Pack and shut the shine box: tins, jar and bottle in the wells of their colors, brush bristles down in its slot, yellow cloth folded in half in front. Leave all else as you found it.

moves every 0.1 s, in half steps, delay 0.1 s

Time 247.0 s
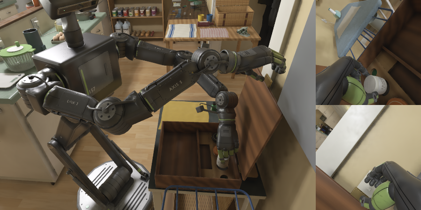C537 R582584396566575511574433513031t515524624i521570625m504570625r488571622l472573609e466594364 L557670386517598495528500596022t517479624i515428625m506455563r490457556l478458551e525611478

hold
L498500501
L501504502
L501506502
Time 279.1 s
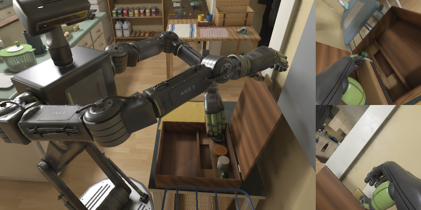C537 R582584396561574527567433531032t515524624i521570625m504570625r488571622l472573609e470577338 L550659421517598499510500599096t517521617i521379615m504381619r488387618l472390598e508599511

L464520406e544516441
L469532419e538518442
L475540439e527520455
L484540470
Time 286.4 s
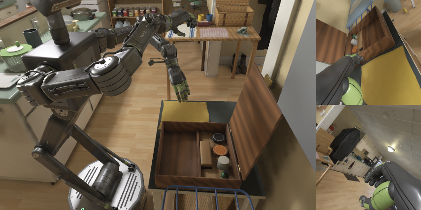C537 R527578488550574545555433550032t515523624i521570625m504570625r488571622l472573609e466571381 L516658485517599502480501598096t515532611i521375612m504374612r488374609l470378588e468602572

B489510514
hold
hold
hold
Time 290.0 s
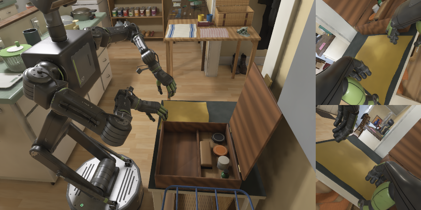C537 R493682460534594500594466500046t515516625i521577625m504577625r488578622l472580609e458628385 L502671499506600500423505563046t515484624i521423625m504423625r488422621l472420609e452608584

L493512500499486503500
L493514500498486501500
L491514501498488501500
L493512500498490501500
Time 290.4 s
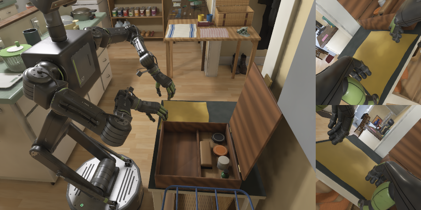C537 R493682459534594500594466500046t515516625i521577625m504577625r488578622l472580609e458628385 L501675499504600499416504554046t515484624i521423625m504423625r488422621l472420609e452611584

L494512499498492501500
L494514499498492501500
L494512499500494500500
L496506498
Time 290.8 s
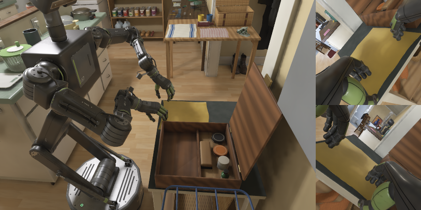C537 R493682460534594500594466500046t515516625i521577625m504577625r488578622l472580609e458628385 L500678499503600498412504548046t515484624i521423625m504423625r488422621l472420609e452613583

hold
hold
L497498499
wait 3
R498498501
hold
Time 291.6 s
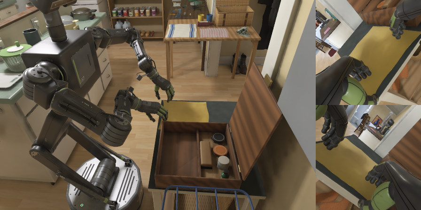C537 R493682459534594500594466500046t515516625i521577625m504577625r488578622l472580609e458628385 L499679499503600498412504547046t515484624i521423625m504423625r488422621l472420609e452614583

hold
R499498498
hold
R501500512501504502500 L495502486499494498500
R504506534501512504500 L492510464498486494500
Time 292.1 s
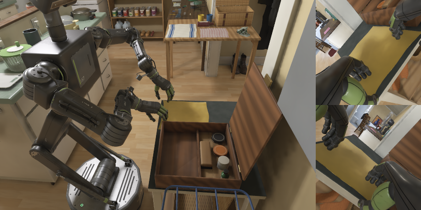C537 R494682460534594500594466499046t515516625i521577625m504577625r488578622l472580609e458628385 L499679499504600498412504547046t515484624i521423625m504423625r488422621l472420609e452614583

R506510552502518506500 L489516445499480488500
R507510560503522508500 L486516437497476485500
R508508565503522508500 L485516432496476483500
R506508566503522508500 L484518431497476485500
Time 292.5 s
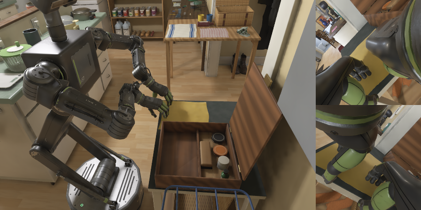C537 R495684472529596497595471486046t515516625i521577625m504577625r488578622l472580609e459634398 L498683487512599497406513532046t515484624i521423625m504423625r488422621l472420609e457624574

R507510563503522508500 L485516432497474485500
R506504580503518508500 L475512410495480486500
R499500496497502499500 L501500504504496499500
Lt503500500
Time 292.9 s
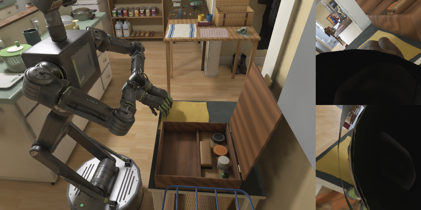C537 R496686475527596498594473479046t514516625i521577625m504577625r488578622l472580609e458637406 L498684484516599496404517524045t513484624i521423625m504423625r488422621l472420609e459632568

Rt501501499
R499498498
hold
R497494492497498499500 L498494504503504501500
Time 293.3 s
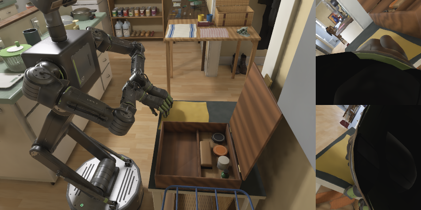C537 R496687475526596495594473478045t515517624i521577625m504577625r488578622l472580609e458637406 L498685485517599498404517523045t515483624i521423625m504423625r488422621l472420609e459632568

R494490477496492498500 L500488517502510503500
R492486467498488497500t500499501 L501482530503514508500
R491484462499486496500 L502480535504516509500t499500500
R493484461498484494500e503478447 L502482535504518509500
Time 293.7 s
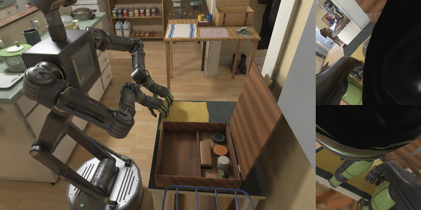C537 R495685470528596496595471484046t515516624i521577625m504577625r488578622l472580609e458636401 L499683489513599499406513531045t516483624i521423625m504423625r488422621l472420609e458628572

R491484462498484494500 L502482535501518509500
R491484462497486495500 L501482533501516509500
R491486465498486497500 L500482532501516509500
R492488471499488496500 L501484523502512506500
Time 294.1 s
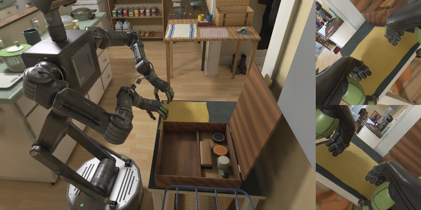C537 R494682462533595497594467496046t515516625i521577625m504577625r488578622l472580609e458632390 L499679497506600499410506543045t515483624i521423625m504423625r488422621l472420609e454618580

L501492512502506503500
hold
hold
hold
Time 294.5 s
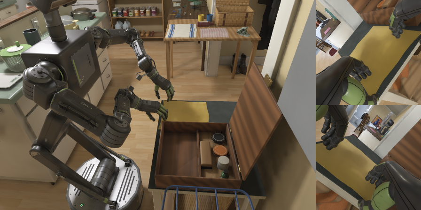C537 R494681460534594499594466500046t515516625i521577625m504577625r488578622l472580609e457630385 L499678499503600500412503547045t515483624i521423625m504423625r488422621l472420609e452614583

R498504497 L496504501498500497500
R497520495500496500500 L492522503493500490500
R497530495503494501500 L491534504490500485500
R498530497503494501500 L491536504489500483500
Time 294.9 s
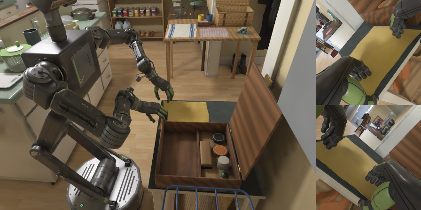C537 R493684459534594499594466502046t515516625i521577625m504577625r488578622l472580609e457631384 L499682500508600496412509547045t515483624i521423625m504423625r488422621l472420609e450615583

R499524496502496499500 L494528502491500487500
R499514496 L497516499
R499508498 L499506498
R499504498 L499504498
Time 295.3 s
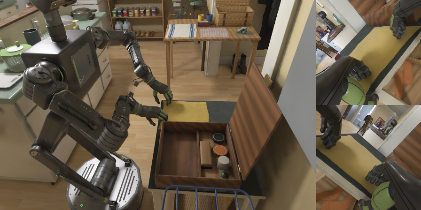C537 R493688459534594501594466503046t515516625i521577625m504577625r488578622l472580609e455633383 L498687500515598491413518546045t515483624i521423625m504423625r488422621l472420609e446618585

R499504498 L497504499
R499504498 L497504499
R499504498 L497504499
hold
